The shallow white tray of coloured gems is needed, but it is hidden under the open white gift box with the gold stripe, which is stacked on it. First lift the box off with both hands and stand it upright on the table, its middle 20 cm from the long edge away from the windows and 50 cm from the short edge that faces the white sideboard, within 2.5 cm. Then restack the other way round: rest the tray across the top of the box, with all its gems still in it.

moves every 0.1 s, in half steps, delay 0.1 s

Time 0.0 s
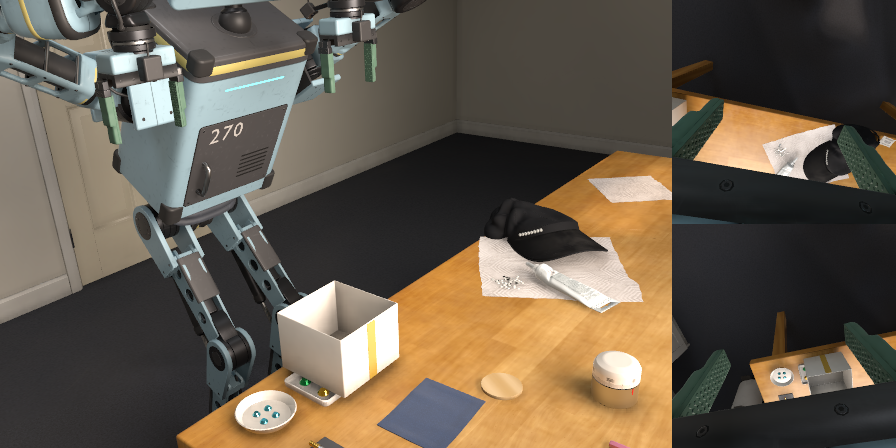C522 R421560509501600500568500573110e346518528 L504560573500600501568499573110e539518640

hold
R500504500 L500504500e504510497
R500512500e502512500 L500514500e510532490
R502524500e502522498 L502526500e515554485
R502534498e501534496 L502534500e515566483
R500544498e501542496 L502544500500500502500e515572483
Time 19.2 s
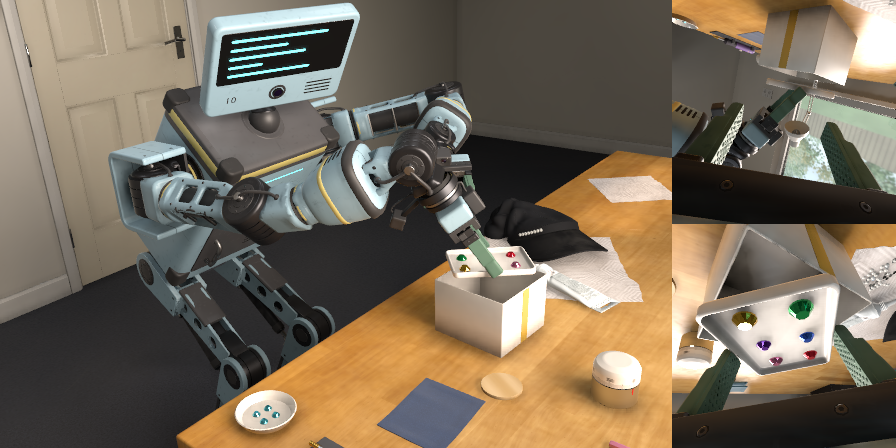C522 R554618490557582498503500600089e458602520 L546612539498528404600500498076e566592667

hold
hold
hold
R498506498
R498512498
R498516498
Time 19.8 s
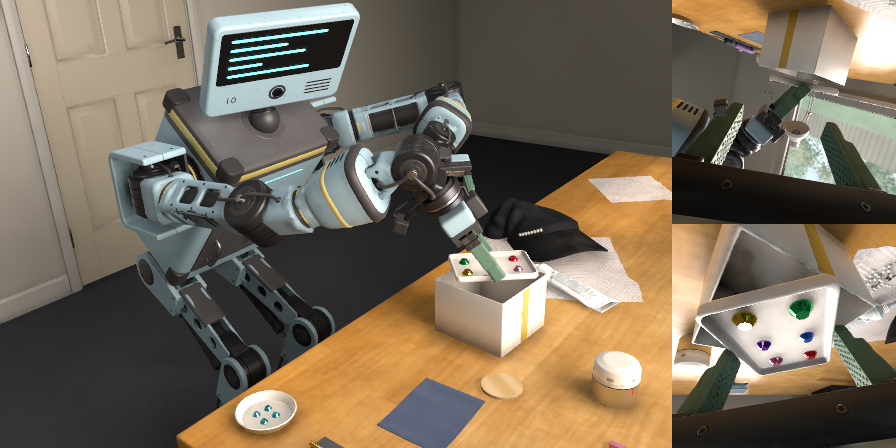C522 R555620490557582498503500600089e458603521 L546612539498528404600500498076e566592667

R500516498500502500521
hold
R500502500500500500500
hold
hold
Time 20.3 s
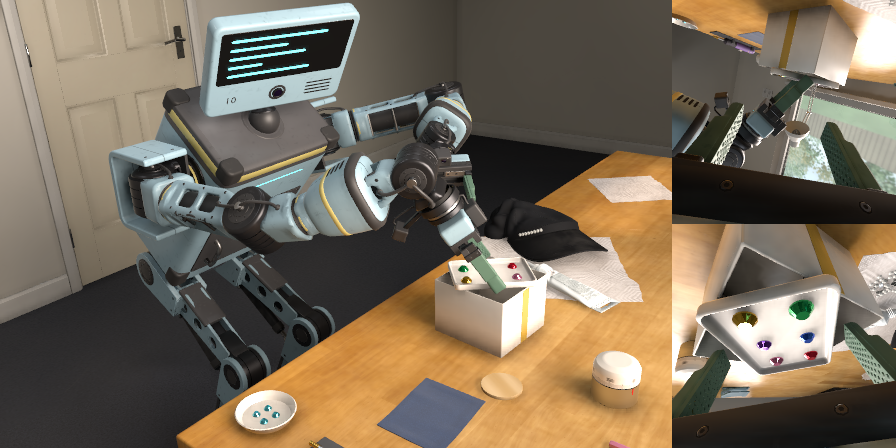C522 R555623490557582498504500600110e457606520 L546612539498528404600500498076e566592667

hold
R494480499
R484460501e488478490
R470450502
R458452502
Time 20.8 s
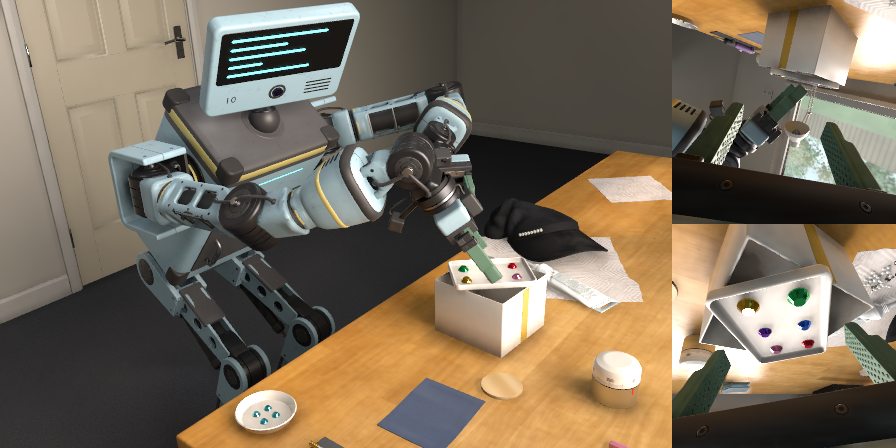C522 R552617490557582498504500600110e456604519 L546612539498528404600500498076e566592667

R441456501
R427456502
R421460501
R427464502
R443472503
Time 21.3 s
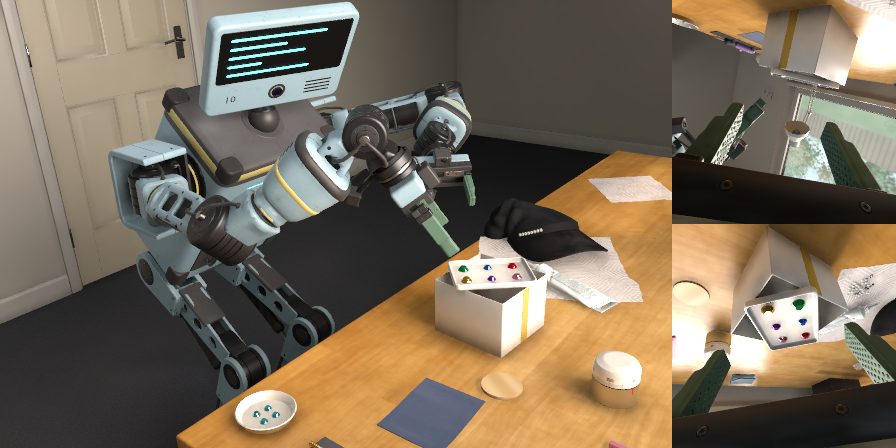C522 R536606490557582497504501600110e444605509 L546612539498528404600500498076e566592667

R460480502
R480490500
hold
R500500500
hold
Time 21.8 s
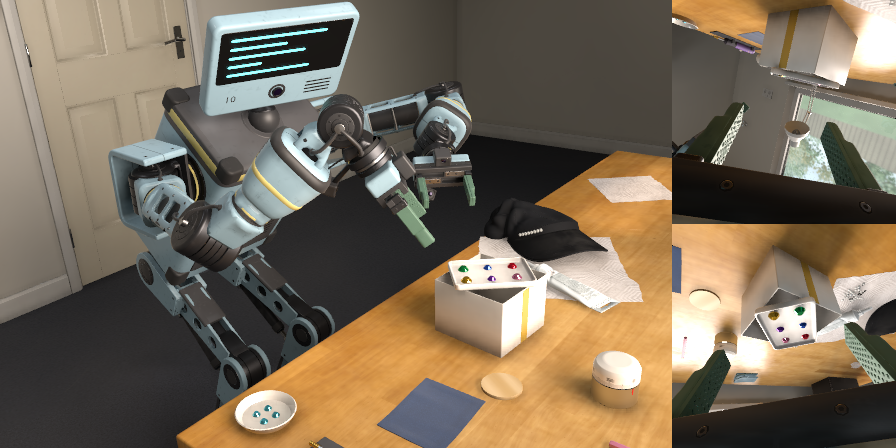C522 R527602491557582498503500600110e438606505 L546612539498528404600500498076e566592667

hold
hold
hold
hold
hold
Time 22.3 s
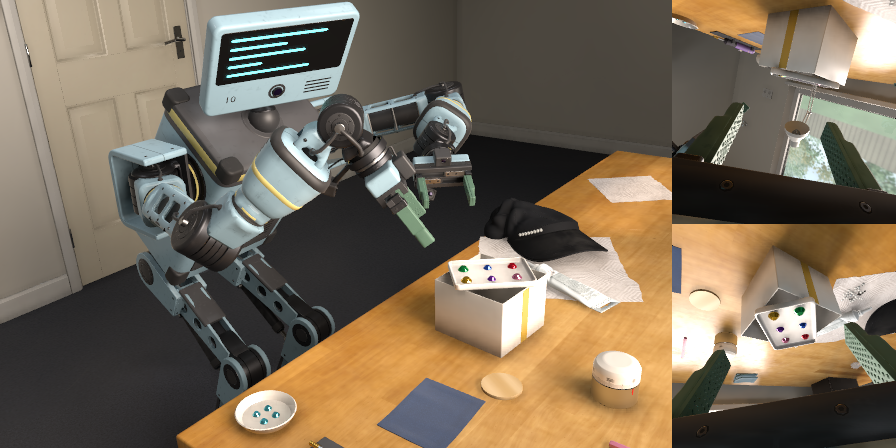C522 R527602491557582498503500600110e438605505 L546612539498528404600500498076e566592667

hold
hold
hold
hold
hold
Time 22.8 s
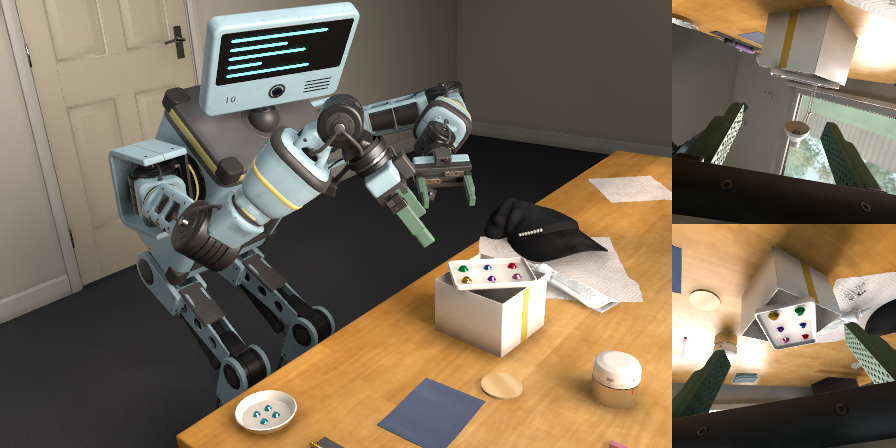C522 R527602491557582498503500600110e438605505 L546612539498528404600500498076e566592667

done
